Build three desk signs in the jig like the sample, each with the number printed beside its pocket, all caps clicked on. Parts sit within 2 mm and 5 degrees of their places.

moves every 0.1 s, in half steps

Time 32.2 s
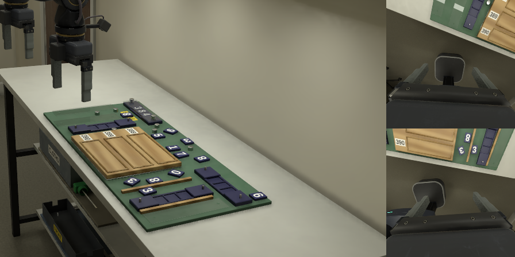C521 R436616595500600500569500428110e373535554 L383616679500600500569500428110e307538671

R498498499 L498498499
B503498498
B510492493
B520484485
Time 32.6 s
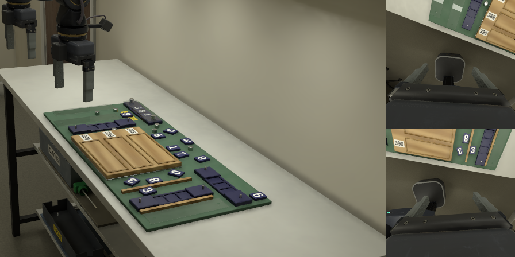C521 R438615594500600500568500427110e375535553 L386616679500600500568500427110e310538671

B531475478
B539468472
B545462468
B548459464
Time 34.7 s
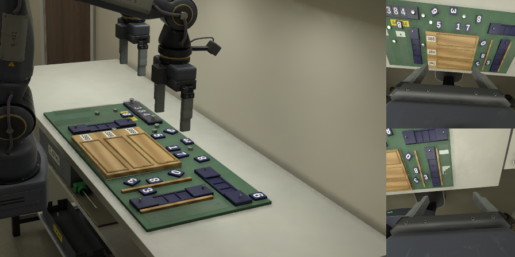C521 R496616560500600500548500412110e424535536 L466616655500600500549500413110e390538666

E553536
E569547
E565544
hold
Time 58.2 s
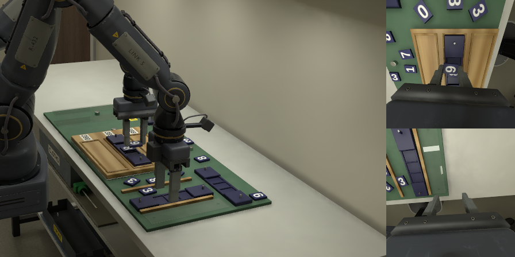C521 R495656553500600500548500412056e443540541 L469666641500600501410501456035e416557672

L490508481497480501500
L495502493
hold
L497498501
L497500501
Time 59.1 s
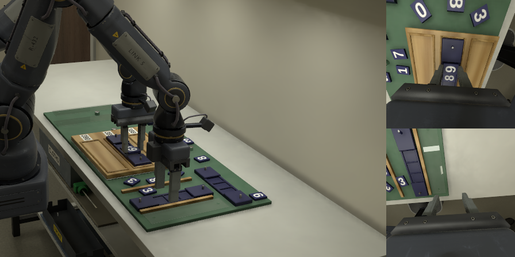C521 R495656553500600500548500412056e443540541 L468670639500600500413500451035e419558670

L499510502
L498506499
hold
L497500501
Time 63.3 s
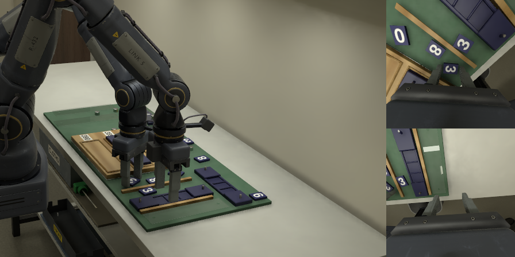C521 R495656553500600500548500412056e443540541 L471676606500600500452500412044e426563641

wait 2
L497498501500500500460
L497498501500500500460
L499498502500500500460
L499498502500500500462
hold
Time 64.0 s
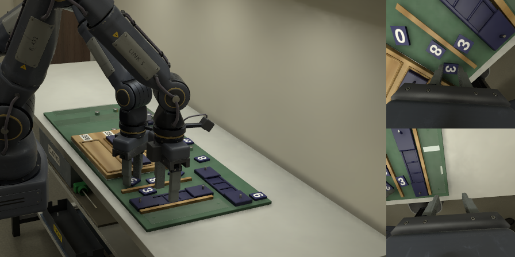C521 R495656553500600500548500412056e443540541 L471676606500600500452500412035e426564641

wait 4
L497488501
L497476501500496500500
L496466507500476500500
L495462518500454500500
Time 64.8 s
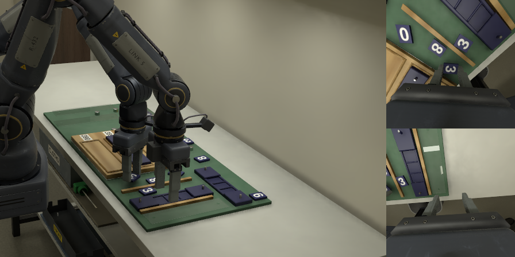C521 R495656553500600500548500412056e443540541 L471672607500600500458500409035e424561642

L490462535500432500500
L486468550500420500500
L485476560500414500500
L484482562500416500500
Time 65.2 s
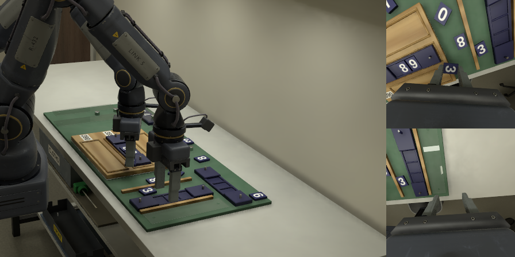C521 R495656553500600500548500412056e443540541 L469666616500600500510500401035e418554643

L484488562500416500500
L483490564500414500500
L483494564502414501500
L483496564502414501500
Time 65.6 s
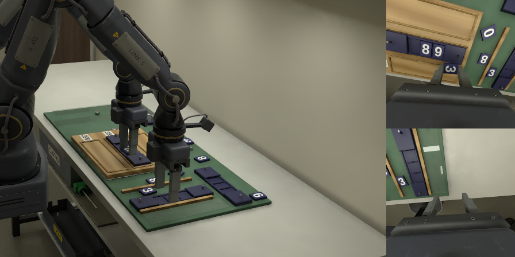C521 R495656553500600500548500412056e443540541 L466664629500600500566500424035e413550644

L484498562500414500500
L485498565501414498500
L483500564501414498500
L483504564500416500500
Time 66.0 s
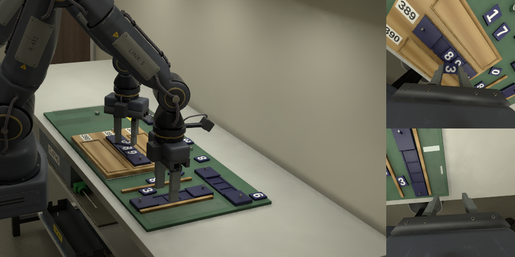C521 R495656553500600500548500412056e443540541 L463664642500600500597500476035e410547644

L485506560500414500500
L487506552500418500500
L489508537500424500500
L491508525501438498500e506504494
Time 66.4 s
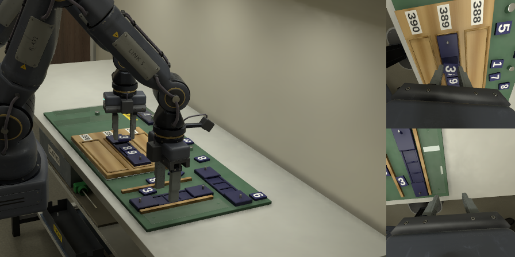C521 R495656553500600500548500412056e443540541 L461666652500600500594500534035e411548643

L496504511503464499500
hold
hold
hold
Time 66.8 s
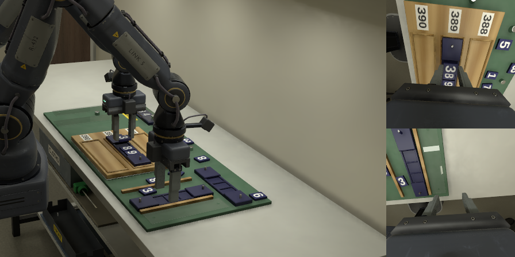C521 R495656553500600500548500412056e443540541 L461666654500600501587500549035e411548642

L497510501498500499500
L496518500
L496520500
L497516501
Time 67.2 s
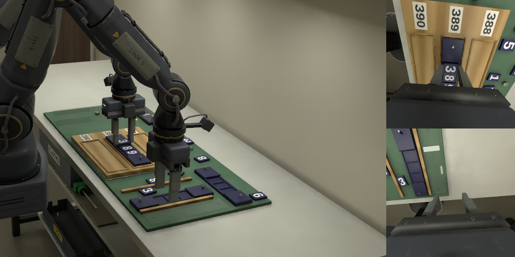C521 R495656553500600500548500412056e443540541 L461670654500600500587500549035e413549643

L497512501
L497508501
hold
hold
L497500501498500499510
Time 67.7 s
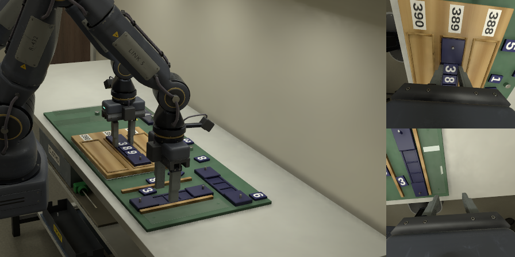C521 R495656553500600500548500412056e443540541 L460671654500600500587500549035e414550643

L497500501498500499509
hold
hold
L499498502
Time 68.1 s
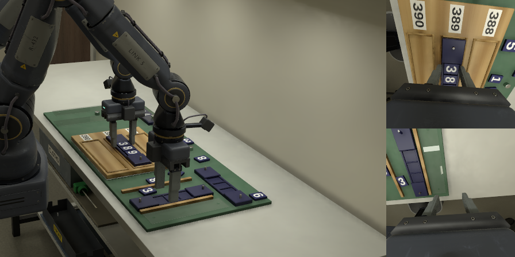C521 R495656553500600500548500412056e443540541 L460671654501600499587500549044e414550644

L499488502
L497476505500504500513
L485468524500520500500
L468468549500538500500
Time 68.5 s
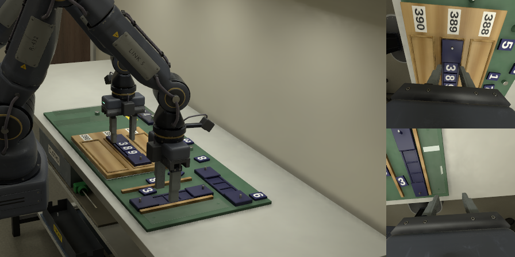C521 R495656553500600500548500412056e443540541 L459667655500600500590500544044e411548645

L454476575500554500500
L445484591500564500500
L441494598500566500500
L438498599500566500500
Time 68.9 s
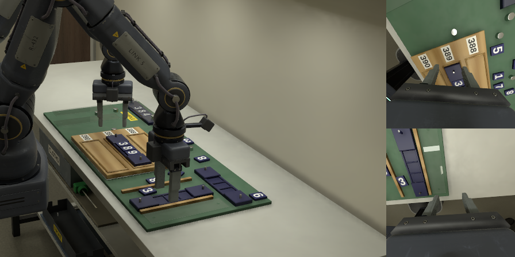C521 R495656553500600500548500412056e443540541 L449664673500600499600500503057e403543661

L438502599500568500500
L439502601500568500500
L439506601502568501500
L440508599502570501500
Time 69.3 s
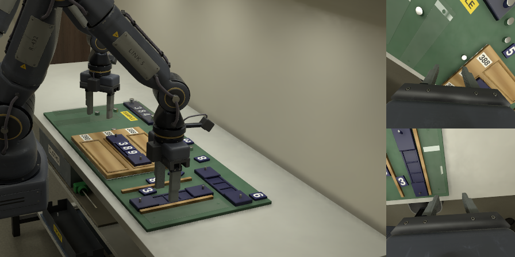C521 R495656553500600500548500412056e443540541 L437665694500600499590500456057e393543678

L445510591500568500500
L450512582500568500500
L462514561501562498500
L476512539501550498500
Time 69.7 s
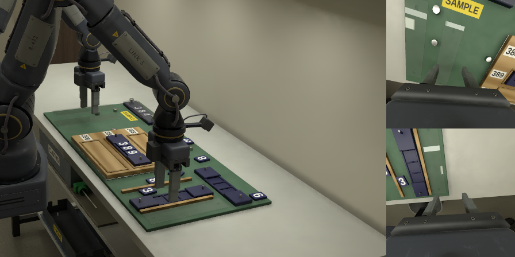C521 R495656553500600500548500412056e443540541 L427668710500600499560499420057e386546690

L487506520500528500500
L494502506
hold
hold
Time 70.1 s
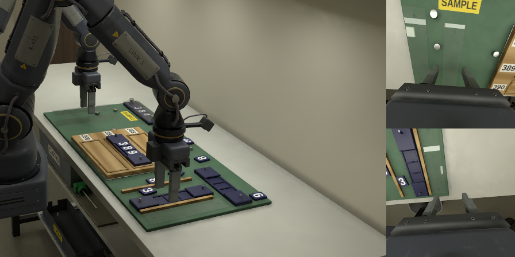C521 R495656553500600500548500412056e443540541 L426669713500600499549499413057e385546692

hold
hold
hold
L499500497
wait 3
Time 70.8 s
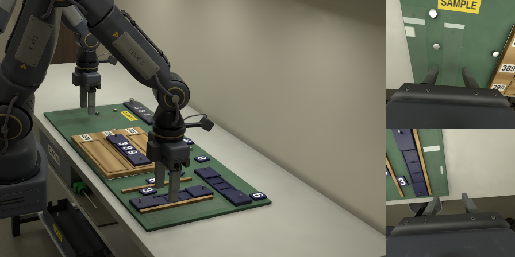C521 R495656553500600500548500412056e443540541 L426669712500600499549499413057e385546692

L498514499501502498500
L498530499
L498536499
L498530499502500501500
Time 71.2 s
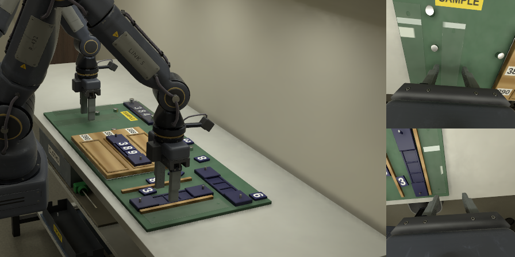C521 R495656553500600500548500412056e443540541 L426674712500600500549500413057e388549693

L498520499
L500512500
L499506502
hold
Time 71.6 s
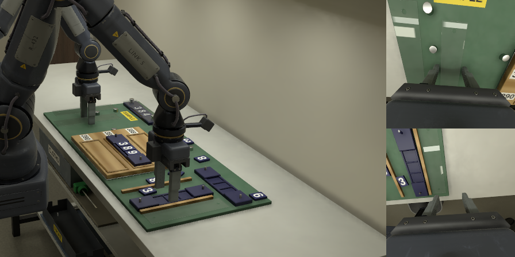C521 R495656553500600500548500412056e443540541 L426677712500600500549500413057e391551694

hold
L498498499
L498498499500500500460
L498500499500500500460
L498500499500500500460
L498498499500500500460
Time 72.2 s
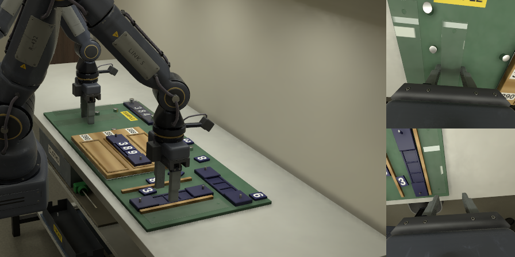C521 R495656553500600500548500412056e443540541 L426677712500600500549500413048e391551694

L498498499500500500490
L498498499500500500490
L498500499500500500490
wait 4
L498488499
L500474496500498500500
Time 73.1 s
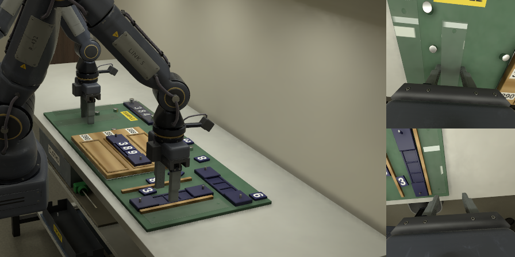C521 R495656553500600500548500412056e443540541 L426676712500600500549500413048e390550694

L507456483500484500500
L518444467500468500500
L533448441500454500500
L546458418500444500500
